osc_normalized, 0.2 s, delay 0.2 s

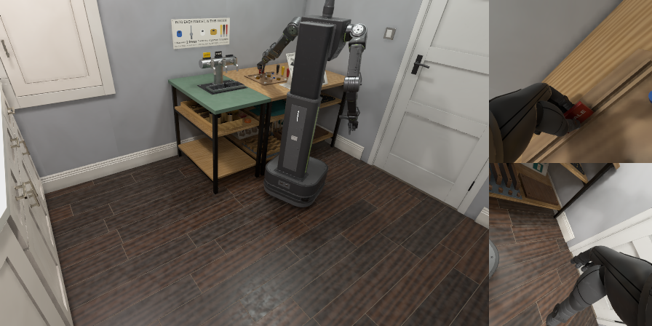R 163 -301 601, -7 -18 -98, 99 13 -10, 81, tips 13 -10 103, 18 89 104, 3 90 105, -10 90 102, -24 88 86. L 457 671 795, 0 -1 -100, -35 -94 1, 1, tips 13 -33 105, 21 -46 106, 6 -47 105, -8 -34 49, -18 -33 45. Base. Camera -1875 -669 1515, 71 45 -55, 56 -83 5

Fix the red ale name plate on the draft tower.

[0.000, 0.000, 0.000, 0.000, 0.000, 0.000, -1.00, 0.000, 0.000, 0.000, 0.000, 0.000, 0.000, 0.000, 0.000, 0.000, 0.000, 0.000, 0.000, 0.000, 0.000, 0.000, 0.001, 0.000, 0.057, 0.000, 0.000, 0.000, 1.00, 0.000, 0.000, 0.000, 0.000, 0.000, 0.000, 0.000, 0.000, 0.000, 0.000, -0.006, -0.004, 0.000, 0.000, 0.000, 0.000, 0.000, 0.000]
